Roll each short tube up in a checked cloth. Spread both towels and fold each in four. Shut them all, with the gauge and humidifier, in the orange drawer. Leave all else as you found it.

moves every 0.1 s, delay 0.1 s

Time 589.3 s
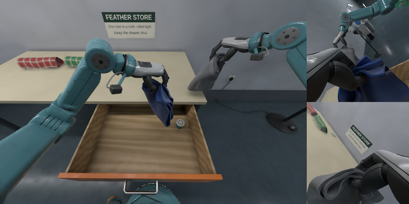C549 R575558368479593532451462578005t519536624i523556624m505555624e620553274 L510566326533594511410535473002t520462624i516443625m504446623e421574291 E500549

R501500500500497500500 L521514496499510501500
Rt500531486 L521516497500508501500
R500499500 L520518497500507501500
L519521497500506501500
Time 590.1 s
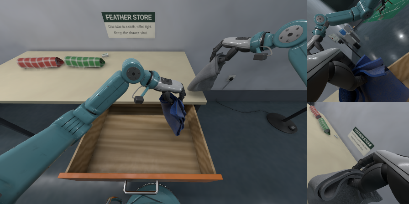C549 R575558368479593531448462577004t521536624i529554624m505556624e620553275 L527582322532595502406532494002t520461624i516443625m504447623e433578292 E500549

Rt498533485i491484493 L508523499500505501500
L505522500500504500500
Ri492483492 L503521500
R500500500500499500500i493481491 L502521500
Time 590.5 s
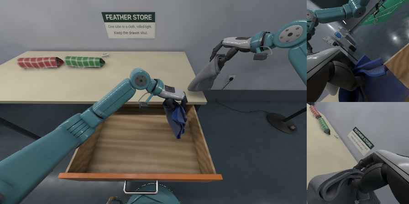C549 R575558368479593531448462577004t520536624i526556625m505555624e620553275 L530592322532595500405532500001t521461624i516443625m504447623e437581290 E500549

Rm500490495 L501520500
Rt499533484 L501519500
L500519501500500501500
L500518501
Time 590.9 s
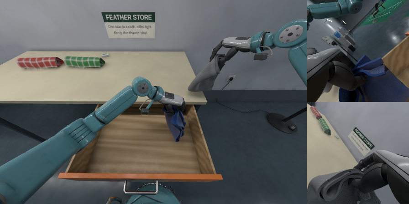C549 R575558368478593531447462576004t520536624i526556625m504554624e620553275 L531601322532595500405532501001t521461624i516443625m504447623e437585287 E500549

Rm501491496 L501515501
L501511501
L500507500
L500503500
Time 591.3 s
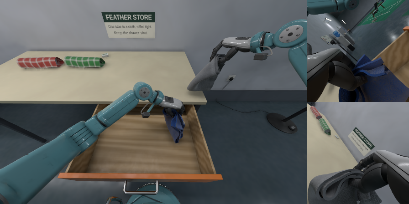C549 R575558368478593531447462576004t520536624i526556625m503554624e620553275 L531607323531595500405531501001t521461624i516443625m504447623e437587286 E500549

hold
L500500500
hold
hold
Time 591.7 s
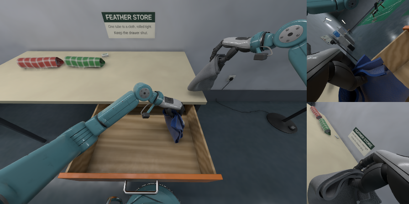C549 R575558368478593531447462576004t520536624i526556625m503554624e620553275 L531607322531595500405531501001t521461624i516443625m504447623e437587285 E500549

hold
hold
hold
hold
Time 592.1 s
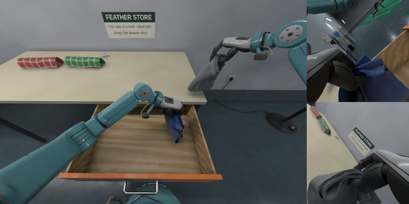C549 R575558368478593531447462576004t520536624i526556625m503554624e620553275 L531607322531595500405531501001t521461624i516443625m504447623e437587285 E500549

hold
hold
hold
hold
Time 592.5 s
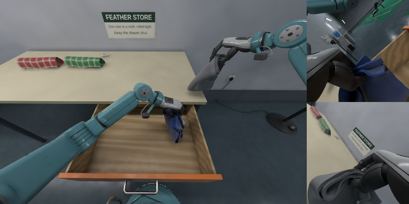C549 R575558368478593531447462576004t520536624i526556625m503554624e620553275 L531607322531595500405531501001t521461624i516443625m504447623e437587285 E500549

hold
hold
hold
hold
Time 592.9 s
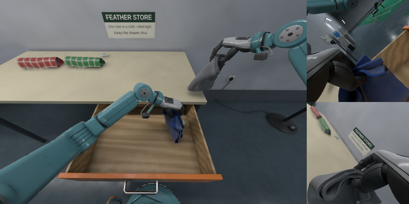C549 R575558368478593531447462576004t520536624i526556625m503554624e620553275 L531607323531595500405531501001t521461624i516443625m504447623e437587285 E500549

hold
hold
hold
hold
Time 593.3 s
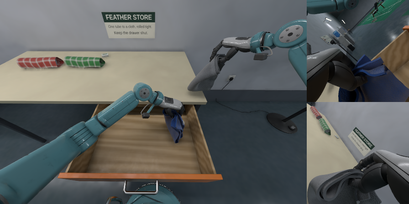C549 R575558368478593531447462576004t520536624i526556625m503554624e620553275 L531607323531595500405531501001t521461624i516443625m504447623e437587285 E500549

hold
hold
hold
hold
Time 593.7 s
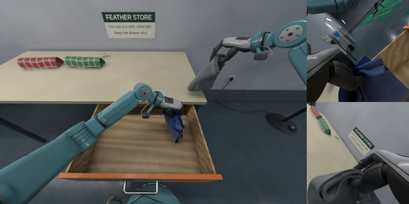C549 R575558368478593531447462576004t520536624i526556625m503554624e620553275 L531607322531595500405531501001t521461624i516443625m504447623e437587285 E500549

hold
hold
hold
hold
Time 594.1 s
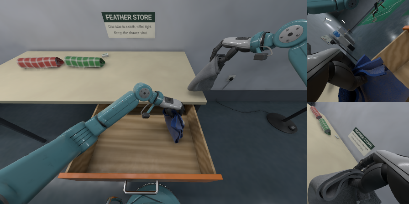C549 R575558368478593531447462576004t520536624i526556625m503554624e620553275 L531607322531595500405531501001t521461624i516443625m504447623e437587285 E500549

hold
hold
L498503500
L497507501500500499500
L494511501
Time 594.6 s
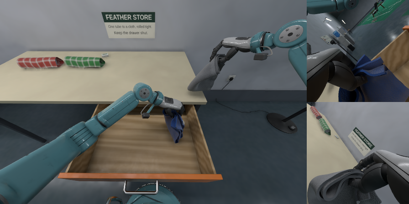C549 R575558368478593531447462576004t520536624i526556625m503554624e620553275 L531608322531595500405531501001t521461624i516443625m504447623e437587285 E500549

L492514501500500499500
L490516500500500498500
L489516500
L488517500500500498500
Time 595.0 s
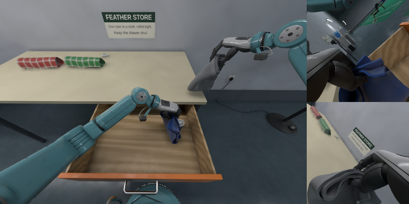C549 R575558368478593531447462576004t520536624i526556625m503554624e620553275 L528613323533594500406533500001t521461624i516443625m504447623e434590282 E500549

L486517501500500498500
L484518500500500498500
L481518500500500497500
L480519500500500497500
